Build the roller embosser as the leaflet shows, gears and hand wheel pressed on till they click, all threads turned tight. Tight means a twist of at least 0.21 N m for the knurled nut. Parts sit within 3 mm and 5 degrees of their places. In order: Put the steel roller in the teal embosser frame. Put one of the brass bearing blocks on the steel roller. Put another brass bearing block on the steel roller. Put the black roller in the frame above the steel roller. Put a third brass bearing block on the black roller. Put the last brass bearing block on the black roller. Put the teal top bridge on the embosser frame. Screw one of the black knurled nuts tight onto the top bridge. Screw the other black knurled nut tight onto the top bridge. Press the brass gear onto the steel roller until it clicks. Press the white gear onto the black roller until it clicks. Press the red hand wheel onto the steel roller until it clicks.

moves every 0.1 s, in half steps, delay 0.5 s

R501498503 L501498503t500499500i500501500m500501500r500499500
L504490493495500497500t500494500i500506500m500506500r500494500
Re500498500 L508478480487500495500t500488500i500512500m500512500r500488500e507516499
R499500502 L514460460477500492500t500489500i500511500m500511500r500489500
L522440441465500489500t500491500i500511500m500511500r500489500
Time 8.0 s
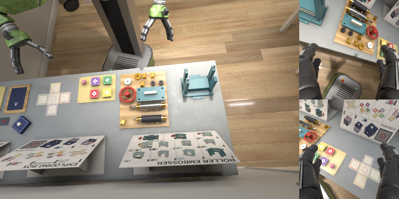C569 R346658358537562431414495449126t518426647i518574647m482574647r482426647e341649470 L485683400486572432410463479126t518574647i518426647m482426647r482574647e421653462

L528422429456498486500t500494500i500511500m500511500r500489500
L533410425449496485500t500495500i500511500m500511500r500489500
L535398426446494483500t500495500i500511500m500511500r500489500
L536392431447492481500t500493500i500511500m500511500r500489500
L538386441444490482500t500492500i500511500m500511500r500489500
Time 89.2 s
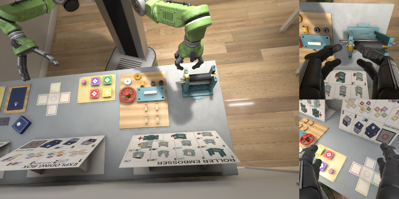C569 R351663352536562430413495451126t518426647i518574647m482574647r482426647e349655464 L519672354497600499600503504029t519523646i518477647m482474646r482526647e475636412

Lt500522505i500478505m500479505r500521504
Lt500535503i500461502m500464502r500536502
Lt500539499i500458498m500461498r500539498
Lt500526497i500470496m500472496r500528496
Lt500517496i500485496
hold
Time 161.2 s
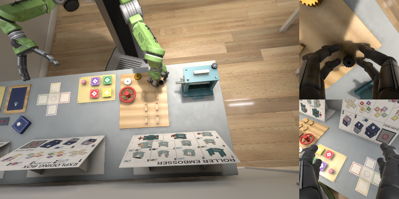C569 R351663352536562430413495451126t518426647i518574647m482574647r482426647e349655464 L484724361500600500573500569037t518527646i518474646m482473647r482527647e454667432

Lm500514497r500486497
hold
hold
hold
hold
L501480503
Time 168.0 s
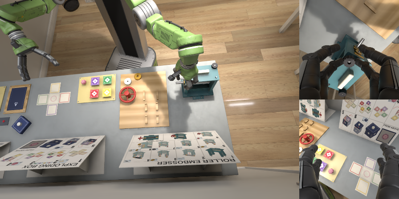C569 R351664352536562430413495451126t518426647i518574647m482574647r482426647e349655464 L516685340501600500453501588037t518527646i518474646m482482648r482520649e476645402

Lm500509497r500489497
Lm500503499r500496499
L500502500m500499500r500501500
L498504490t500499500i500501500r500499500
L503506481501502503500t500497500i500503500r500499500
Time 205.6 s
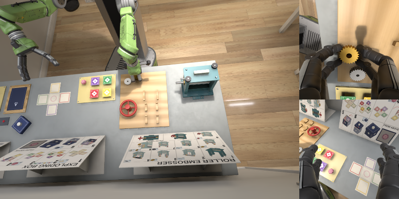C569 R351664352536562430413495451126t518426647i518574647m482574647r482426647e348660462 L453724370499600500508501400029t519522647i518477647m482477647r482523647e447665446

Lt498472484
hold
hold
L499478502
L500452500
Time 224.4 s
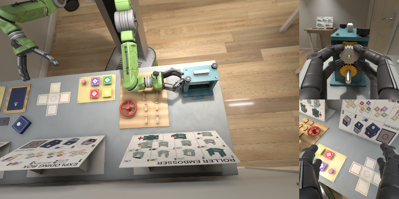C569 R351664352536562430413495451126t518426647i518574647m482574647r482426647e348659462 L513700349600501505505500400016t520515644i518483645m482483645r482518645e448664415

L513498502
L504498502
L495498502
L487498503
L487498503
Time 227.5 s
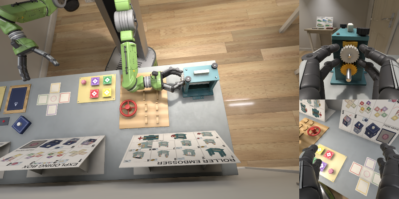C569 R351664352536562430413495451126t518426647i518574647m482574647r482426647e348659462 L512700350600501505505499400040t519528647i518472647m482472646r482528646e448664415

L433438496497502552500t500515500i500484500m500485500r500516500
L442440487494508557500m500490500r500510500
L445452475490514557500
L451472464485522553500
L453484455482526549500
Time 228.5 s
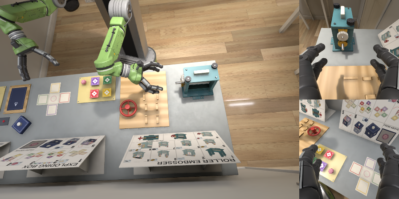C569 R351663352536562430413495451126t518426647i518574647m482574647r482426647e348659462 L485687345586550495497495400101t519559647i518441647m482441647r482559647e443657425

L418512464488538547500
L401524471495538547500
L395538477502536541500
L414556484513528533500
L444568490521518521500
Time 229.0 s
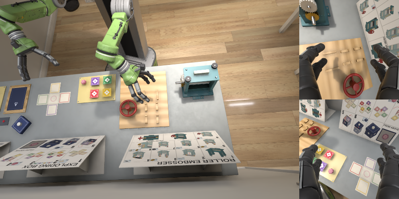C569 R351663352536562430413495451126t518426647i518574647m482574647r482426647e348659462 L470687329549579462477469408102t519559647i518441647m482441647r482559647e445658428

L473562496522510511500
L490546497518504504500
L499524502510500503500
hold
hold
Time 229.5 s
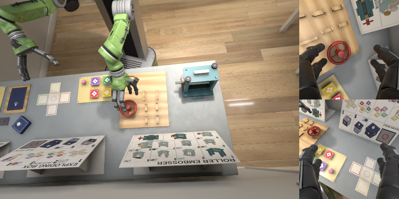C569 R351663352536562430413495451126t518426647i518574647m482574647r482426647e348659462 L447694322508587451464457417102t519559647i518441647m482441647r482559647e446660425

hold
hold
hold
hold
hold
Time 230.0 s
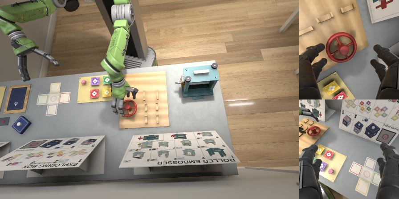C569 R351664352536562430413495451126t518426647i518574647m482574647r482426647e348659462 L442706321498593464463467414102t519559647i518441647m482441647r482559647e446659419

L500504500507500499500
L500510500516500499500
L499514497523500498500
L500520496530500499500
L500522496534500499500
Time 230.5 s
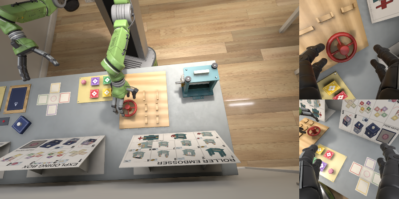C569 R351664352536562430413495451126t518426647i518574647m482574647r482426647e348659462 L442706321498593464463466414102t519559647i518441647m482441647r482559647e446659419

L500524496534500499500
L501528498528500498500
L500534500519500498500
L501534503
L498526504
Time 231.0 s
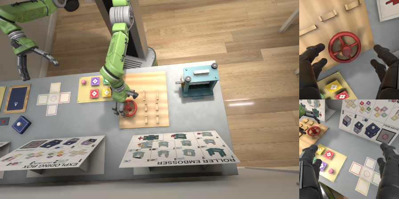C569 R351663352536562430413495451126t518426647i518574647m482574647r482426647e348659462 L442709321499598479462480409102t519559647i518441647m482441647r482559647e445655410

L498514504
L499504502
hold
hold
hold
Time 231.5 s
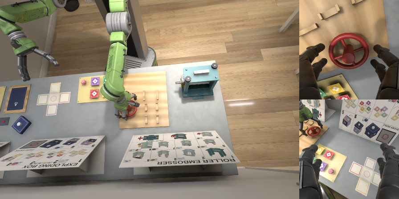C569 R351664352535562430413495451126t518426647i518574647m482574647r482426647e348659462 L442717320500600501462501407102t519559647i518441647m482441647r482559647e445650397

hold
Lt499494500i500505500m500505500r500495500
Lt499488500i500510500m500511500r500489500
Lt500489500i500511500m500511500r500488500
Lt500493500i500509500m500504500r500495500
Lt500501500i500508500m500509500r500492500
Lt500485500i500530497m500532497r500469497
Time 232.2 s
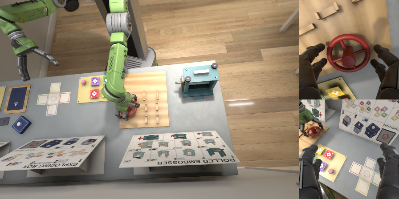C569 R351664352536562430413495451126t518426647i518574647m482574647r482426647e348659462 L442720320500600500462500407102t519559647i518441647m482441647r482559647e445650397

Lt500469496i500549489m500551489r500450488
Lt500462493i500553485m500555485r500443483
hold
hold
hold
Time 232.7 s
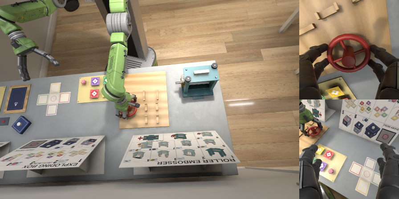C569 R351664352536562430413495451126t518426647i518574647m482574647r482426647e348659462 L442720320500600500462500407086t518551647i518449647m482448647r482551647e445650397

L501478503
L501454503
L502424505498500499500
Re499502497 L511410510496498494500e500470513
L532420525485490481500
L556442541474482467500
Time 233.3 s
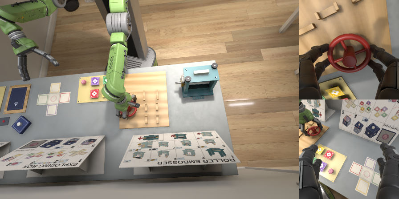C569 R351664352536562430413495451126t518426647i518574647m482574647r482426647e348659462 L442720320500600500462500407081t519550647i518452647m482451647r482550647e445650397

L568470552469476458500
L571482551472476453500
L565496550478476449500
L557502548487476445500
L549506546497476443500
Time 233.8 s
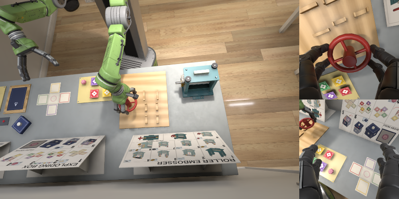C569 R351664352536562430413495451126t518426647i518574647m482574647r482426647e348660462 L447702323509599492466496406081t519550647i518452647m482451647r482550647e445647402

L541506543504476442500
L539508544508474444500
L537510543510476444500
L539516539510478444500
L540520533507482445500
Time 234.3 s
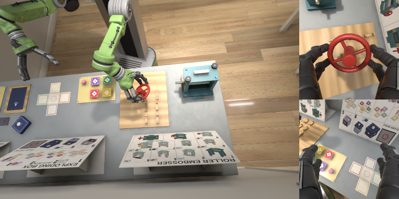C569 R351663352536562430413495451126t518426647i518574647m482574647r482426647e348660462 L464698335552583480482488402081t519550647i518452647m482451647r482550647e443655423

L539528521504488451500
L537536511502494459500
L536540504503498463500
L534538503502500465500
L530532503501500471500
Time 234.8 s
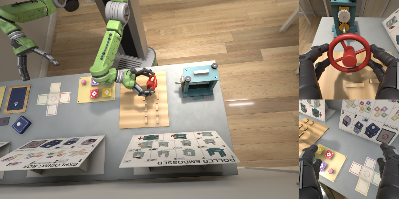C569 R351663352536562430413495451126t518426647i518574647m482574647r482426647e348660462 L475700345585553498498498400081t519550647i518452647m482451647r482550647e440657421

L522524504501502480500
L510512503500502491500
L503502504
hold
hold
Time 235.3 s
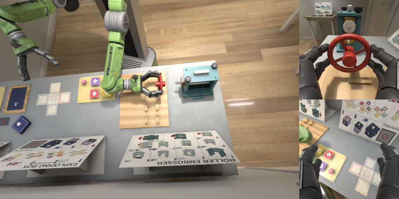C569 R351664352535562430413495452126t518426647i518574647m482574647r482426647e348660462 L485708348598517505505500400081t519550647i518452647m482451647r482550647e438661411

hold
hold
Re498508495 L516500503501500494500i501552485m501554485r501444483e505514503
L535502506501502489500i501552485m501554485r501444483e513516500
L545502509500502487500i501552485m501554485r501444483e517512497
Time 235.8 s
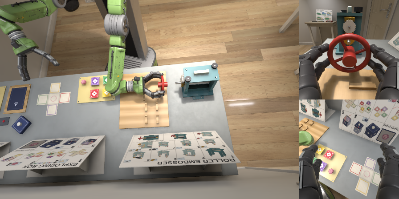C569 R351663352536562430413495451126t518426647i518574647m482574647r482426647e348660462 L488711348600508504504500400081t519550647i518452647m482451647r482550647e438661407

L544498506499502488500i501552485m501554485r501444483e515502492
L535500506i501552485m501554485r501444483e513504495
L525498503i501552485m501554485r501444483e510504498
L516498503501500498500i501552485m501554485r501444483e506502501
L513498502i501552485m501554485r501444483
L510498503i502552485m502554485r501444484
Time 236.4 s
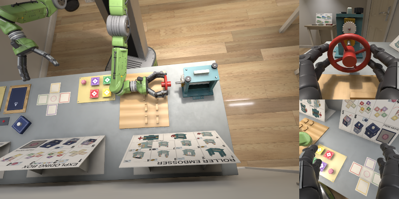C569 R351664352536562430413495451126t518426647i518574647m482574647r482426647e348661462 L492712349600503503503501400081t519550647i518452647m482451647r482550646e440664408

Li502553485m502554485r502444484
Li502552485m502554485r502444484
Li502552485m502554485r502444484
Li502552485m502554485r502444484
L510494503i502552485m502554485r502444484
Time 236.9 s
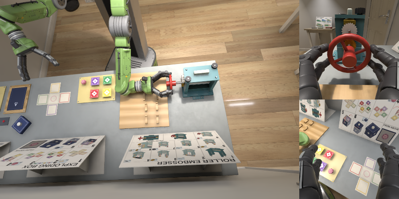C569 R351664352536562430413495452126t518426647i518574647m482574647r482426647e348661461 L499712349600499503503501400081t519550647i518452647m482451647r482549646e443664407

Li502552485m502554485r502444484
L511494501i502552485m502554485r502444484
L504498500i502552484m502554484r502444483
L498500499i502552484m502554484r502444483
L496502498i502552484m502554484r502444483
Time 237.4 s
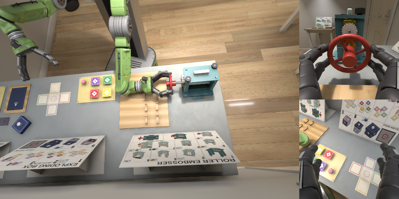C569 R350664352536562430413495451126t518426647i518574647m482574647r482426647e348661462 L499712349600499503503501400081t519550647i518452647m482451647r482549646e443664408

L497502501i502553484m502554484r502444483
L499504502i502553484m502554484r502444483
L498504504i502553484m502554484r502444483
L497504505i502553484m502554484r502444483
L499504506i502553484m502554484r502444483
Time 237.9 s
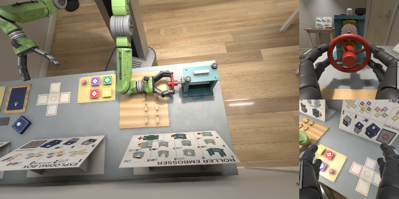C569 R351663352536562430413495451126t518426647i518574647m482574647r482426647e348661461 L501711349600499503503501400081t519550647i518452647m482451647r482549646e443664407

L499502506i502553484m502554484r502444483
L498500508i502552484m502554484r502444483
L498498508i502552484m502554484r502444483
L499498506i502552485m502554485r502444483
L500496504i502552485m502554485r502444483
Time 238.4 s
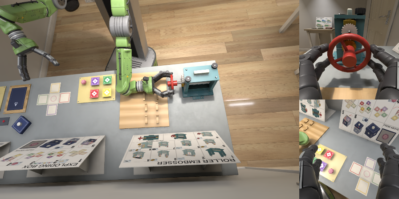C569 R351663352536562430413495451126t518426647i518574647m482574647r482426647e348661461 L500711349600498503503501400081t519550647i518452647m482451647r482549646e443664407

L498496504i502552484m502554484r502444483
L499496502i502552484m502554484r502444483
L499498502i503552484m502554484r502444483
L499502502i503552484m503554484r502444483
Li503552484m503554484r503444483
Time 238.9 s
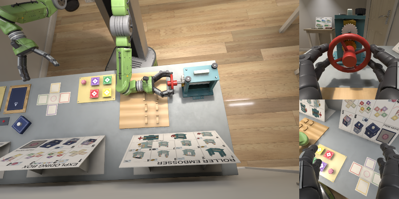C569 R351664352536562430413495451126t518426647i518574647m482574647r482426647e348661461 L500711349600498503503501400081t519550647i518452647m482451647r482550646e443665408

L499500502i503552484m503554484r503444483
Li503552484m503554484r503444483
Li503552484m503554484r503444483
L501500503i503552484m503554484r503444483
L510500503i503552484m503554484r503444483
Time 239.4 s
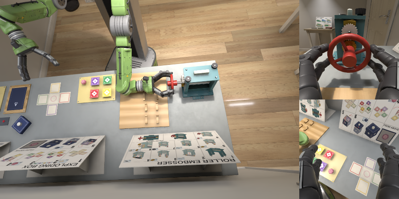C569 R351663352536562430413495451126t518426647i518574647m482574647r482426647e348661461 L500711349600499503503501400081t519550647i518452647m482451647r482549646e443664408

L521500503i503552484m503554484r503444483
L527500504i503552484m503554484r503444483
L525500503t499464493i503552484m503554484r503444483
L516500503i503552484m503554484r503444483
Li503552484m503554484r503444483
Li503552485m503554485r503444484
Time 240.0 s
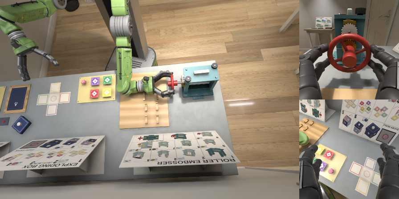C569 R351664352536562430413495451126t518426647i518574647m482574647r482426647e348661461 L501711349600498503503501400081t519550647i518452647m482451647r482549646e443664408

Li503552485m503554485r503444484
Lt499465495i503548488m503549488r503448487
Lt499476499i503537496m503538496r503460495
Lt498503501i502504503m502505503r502493503
Lt499534492i501470496m501471496r501528496
Lt500544486i500451485m500451484r500548484
Lt501540482i500455483m500458484r500545483
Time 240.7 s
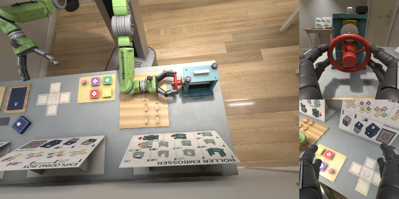C569 R351664352536562430413495451126t518426647i518574647m482574647r482426647e348661461 L505711349600498503503501400081t519550647i518452647m482451647r482549646e445665408

Li500472483m500473484r500528484
Lt500508493m500488491
Lt500505495
Lt500502497
L504498502t500501499i500498499
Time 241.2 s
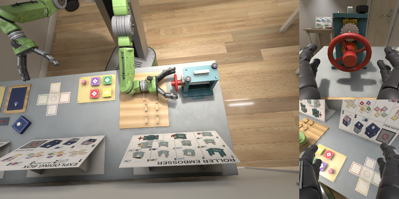C569 R351664352536562430413495451126t518426647i518574647m482574647r482426647e348661461 L505712349600499503503501400126t518580641i518426645m482425645r482574644e445665408

L519498503
L537498503
L554498504
L562498506
L557500506
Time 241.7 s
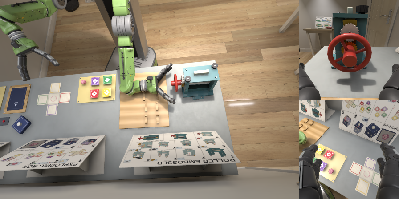C569 R351663352536562430413495451126t518426647i518574647m482574647r482426647e348661461 L505712349600499503503501400126t518601627i518399630m482398629r482601629e445665408

L546500502
L532498503
L521496502
L519498503
L523498503
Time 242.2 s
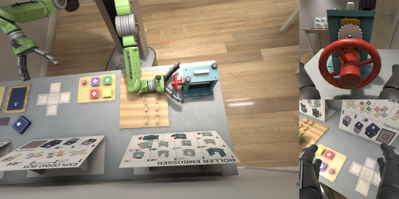C569 R351663352536562430413495451126t518426647i518574647m482574647r482426647e348661461 L517712350600499503503501400126t518601627i518397629m482398629r482601629e449665409

L530498503t500499500i500501500r500502499
L534498503
L532500502
hold
Lr500497502
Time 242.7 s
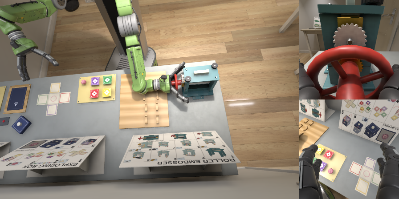C569 R350664352536562430413495452126t518426647i518574647m482574647r482426647e348661461 L523712350600498503503501400126t518602627i518397628m482398628r482601629e452666409

hold
L530498503i500498498r500497502
L513498504i500497498
L492498503t500501499i500497497
L462498501498498504500i500497497
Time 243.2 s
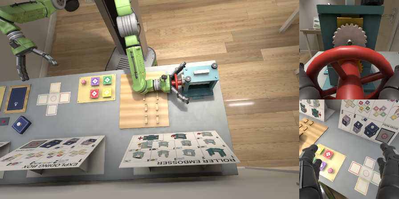C569 R349664352536562430413496452126t518426647i518574647m482574647r482426647e348661462 L523711350600498502502501400126t518600627i518400630m482398628r482605627e453666409

L432496502t500502499i500498498r500501499
L411494500t500502499i500498498r500502499
L403492497497498501500i500498499
L402490496497498505500
L405484498498498513500t500499500
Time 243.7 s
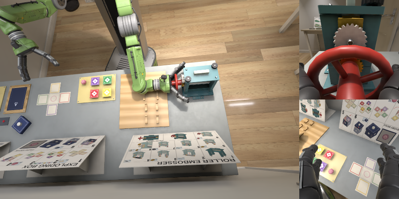C569 R352663352536562430413495451126t518426647i518574647m482574647r482426647e348661461 L522711350600498503503501400126t518600627i518399629m482398629r482601630e452666409

L411468499499498529500
L420452499499498542500
L433448500498500546500t500501500
L448454501498500541500
L462466501499498533500
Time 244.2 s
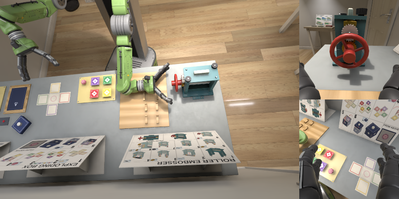C569 R351664352536562430413495451126t518426647i518574647m482574647r482426647e348661461 L499710349600502504504499400126t518601627i518397628m482398628r482603629e444665410

L473476500500498522500
L487488500
L496494500500500504500
hold
L501498503
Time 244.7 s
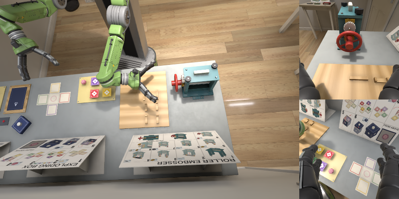C569 R351663352536562430413495451126t518426647i518574647m482574647r482426647e348661461 L482701349593536503504499400126t518601627i518397629m482398628r482603629e440661419

hold
hold
hold
hold
hold
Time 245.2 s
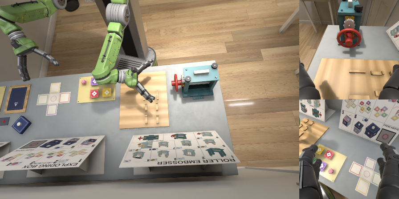C569 R351664352536562430413495451126t518426647i518574647m482574647r482426647e348661461 L479699348590543503504500400126t518601627i518397629m482398628r482603629e440659420

hold
hold
hold
hold
hold
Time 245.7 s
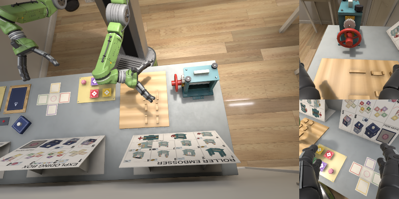C569 R351664352536562430413495451126t518426647i518574647m482574647r482426647e348661461 L479699348590543504504500400126t518601627i518397629m482398628r482603629e440659420

hold
hold
hold
hold
hold
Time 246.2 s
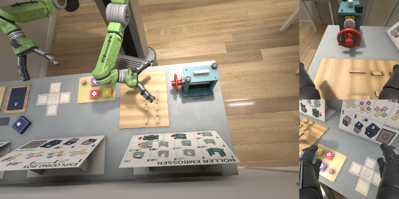C569 R351663352536562430413495451126t518426647i518574647m482574647r482426647e348661461 L479699348590543504504500400126t518601627i518397629m482398628r482603629e440659420

done
